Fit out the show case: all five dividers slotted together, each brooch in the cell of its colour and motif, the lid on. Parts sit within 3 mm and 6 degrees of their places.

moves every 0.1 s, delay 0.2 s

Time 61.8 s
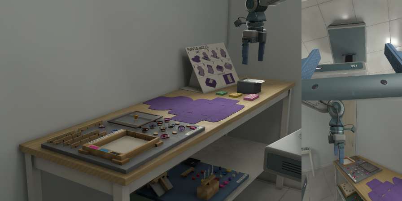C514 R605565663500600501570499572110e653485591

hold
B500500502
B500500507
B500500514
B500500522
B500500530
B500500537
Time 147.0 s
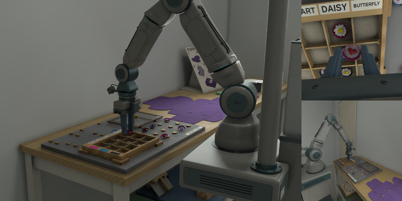C514 R476627620500600500558500581031e525500590

R481508488
R490507495
hold
R500500500
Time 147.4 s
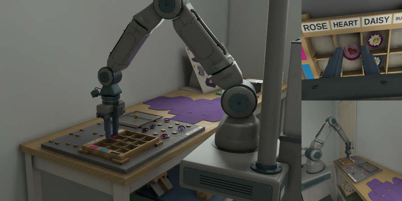C514 R464628611500600500558500581031e518504585

hold
hold
hold
R500503500
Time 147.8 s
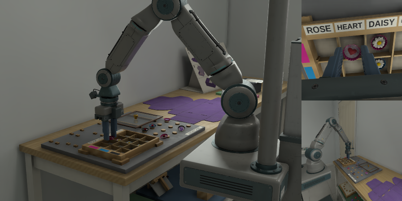C514 R463629611500600500558500581031e517505585

R500507501
R500508501
R500506500500500500510
R501503500500500500504
hold
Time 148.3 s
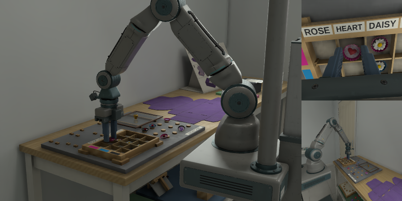C514 R463631611500600500558500581031e516506586

R500500500
hold
hold
hold
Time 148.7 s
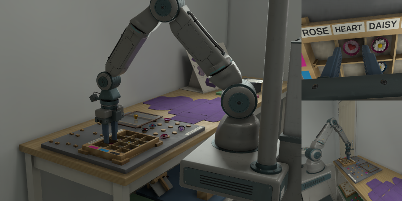C514 R463632611500600500558500581035e515506586

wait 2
R500493500
R500487502500501500505
R501486509500504501500
R501490519500509500500
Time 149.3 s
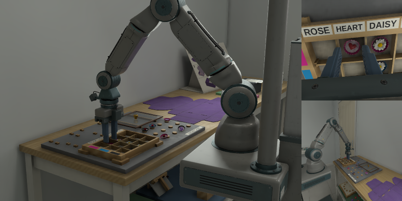C514 R463631611500600500559500581038e516506586

R501495534500516500500
R501498546500522500500
R501500557500527500500
R501500562500529500500
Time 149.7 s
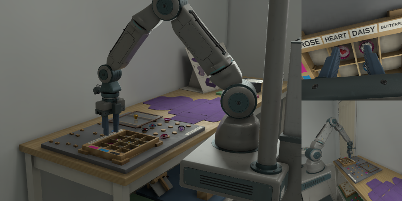C514 R463627621500600500571500571040e517505588

R500500559500527500500
R501500551500524500500
R501502538500518500500
R501504525500512500500
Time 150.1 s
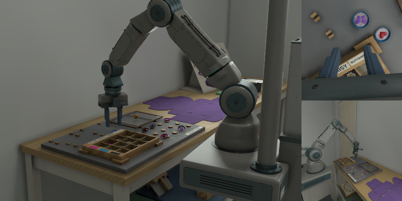C514 R463627645500600500592500539040e513510597

R500503512
hold
hold
hold
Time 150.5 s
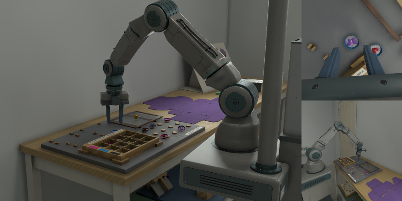C514 R464628654500600500597500524040e511515602

hold
R500502500500509500500
R500505501500518500500
R500509501501523500500
R500511500501523500497
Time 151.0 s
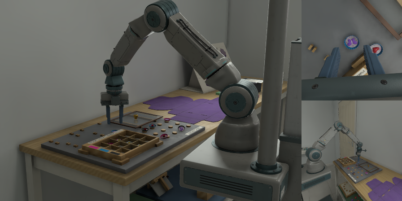C514 R464629654500600500599500517040e511515602

R500513500500516500500
R500515500500508500500
R500515501
R500513500500500500497
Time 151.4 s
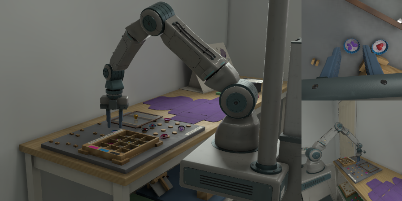C514 R463633654500600500600500491037e507517601

R500507500
R500503500500500500497
R500500500500500500500
R500499500
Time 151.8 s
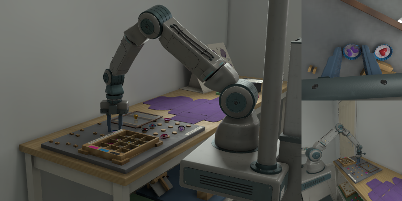C514 R464638654500600500599500490031e506520602

R500492500
R500486500
R500481500
R501481499
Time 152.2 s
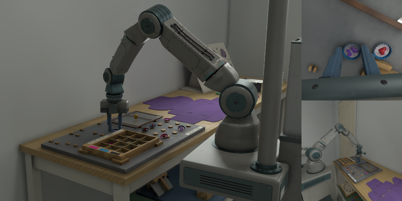C514 R464636654500600500599500490031e506520602

R506482493
R511485486
R519490476500501500500
R526496468500502500500
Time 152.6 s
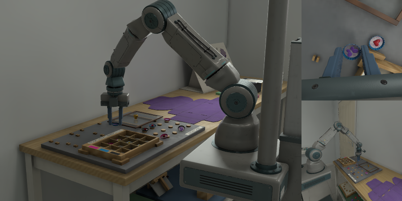C514 R465629652500600500599500490031e509515599

R532500461499502500500
R535500457499502500500
R533500459
R529501464500502499500
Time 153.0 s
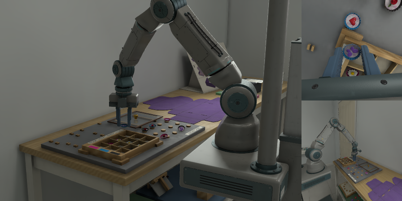C514 R476627639499600500599501488031e516507592

R521505474
R514509483
R507507492
R503503497
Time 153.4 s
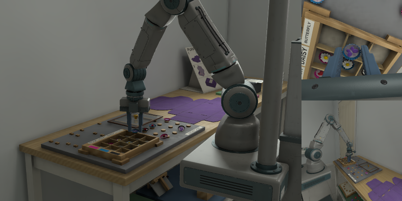C514 R486628626500600500599500485031e524500586

hold
hold
R500503501
R500506502
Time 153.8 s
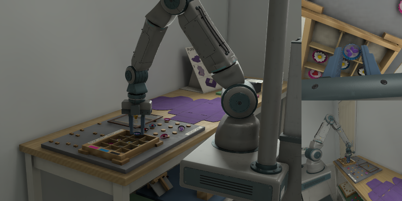C514 R488629624500600500599500486031e524500585

R500507502
R500506501500501501503
R500503500
hold
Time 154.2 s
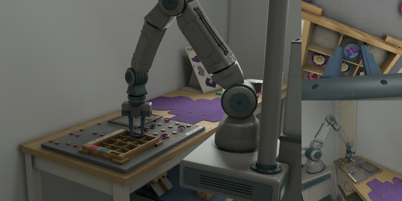C514 R488632625500600500599500486031e523501586

hold
hold
R500500500
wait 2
R500493500
R500487501500500500505
R497486508500502500500
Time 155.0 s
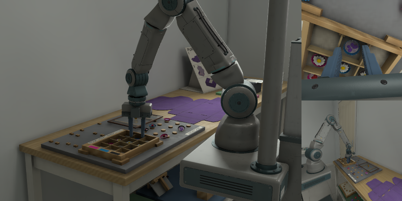C514 R488632625499600500599501485034e523501587

R493491517500505499500
R487495531500509499500
R483498541500512500500
R481500546500513500500
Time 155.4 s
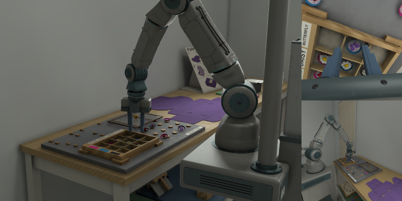C514 R486627628500600500598500482034e524500586

R482501544500512500500e479520517
R486502533500509500500
R490503522500506501500
R495502511
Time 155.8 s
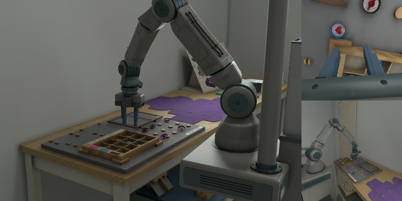C514 R479627645500600500594500465039e516507593

R498501504500501500500
hold
hold
R500509500501495500500
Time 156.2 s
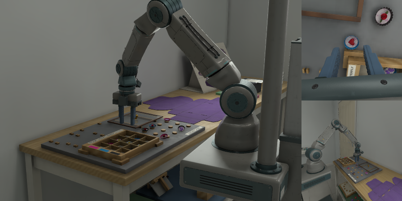C514 R477628651500600500592500460039e513510596

R500518501501491501497
R500521501
R500518501500497500500
R500513500
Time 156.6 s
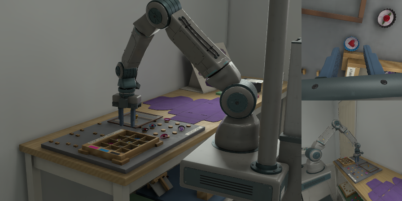C514 R476631651500600500594500466039e512511597

R500509499
R501504500
hold
hold
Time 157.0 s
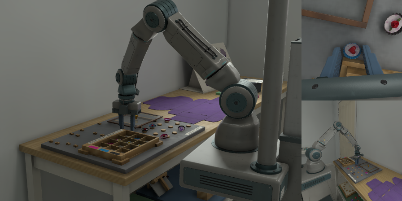C514 R476637651500600500595500469036e510514599

R500500500500501500497
hold
R500500500500500500497
hold
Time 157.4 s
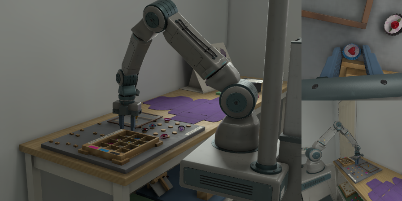C514 R477638651500600500595500468033e510514600

R500497500
R500485500
R500473499
R499472492
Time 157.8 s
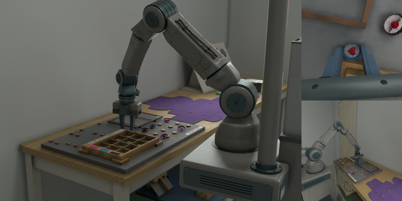C514 R477637651500600500595500468031e510514599

R497480484
R495490472
R493496462
R491500452
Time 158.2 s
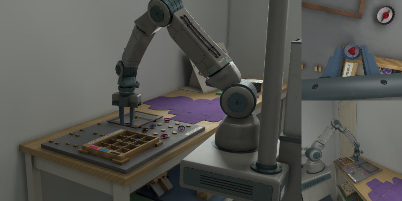C514 R476628648500600500595500468031e514509595

R490501448
R490500447
R491500446
R490500446499500500500
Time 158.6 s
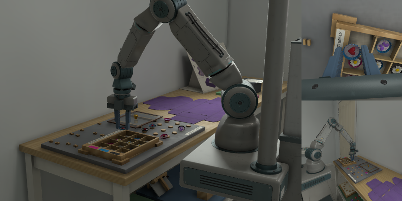C514 R473627630500600501595500468031e516505584

R490500447
R491500452
R493501458
R495505470
